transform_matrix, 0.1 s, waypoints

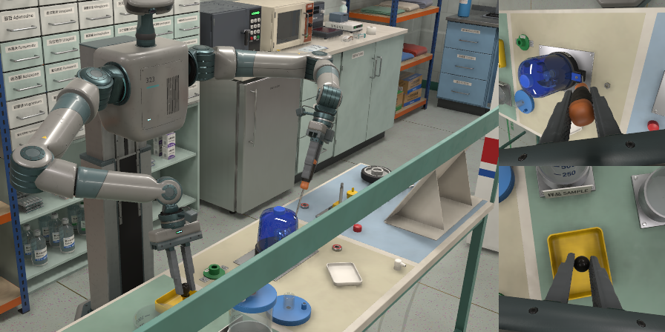R 609 -397 73, 33 -10 -94, -28 -96 0, 25. L 596 175 208, 6 -46 -89, -24 86 -46, 29. Base. Camera 1623 -1442 1020, -57 73 -38, 78 63 3
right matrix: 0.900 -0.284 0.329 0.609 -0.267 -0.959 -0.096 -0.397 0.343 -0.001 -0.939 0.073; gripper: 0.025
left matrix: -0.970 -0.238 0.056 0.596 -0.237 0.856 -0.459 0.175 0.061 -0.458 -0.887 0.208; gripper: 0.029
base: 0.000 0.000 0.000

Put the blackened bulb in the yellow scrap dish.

right matrix: 0.902 -0.274 0.334 0.608 -0.258 -0.962 -0.090 -0.398 0.346 -0.005 -0.938 0.044; gripper: 0.020
left matrix: -0.967 -0.249 0.054 0.595 -0.246 0.857 -0.453 0.176 0.066 -0.451 -0.890 0.208; gripper: 0.019
base: 0.000 0.001 0.000
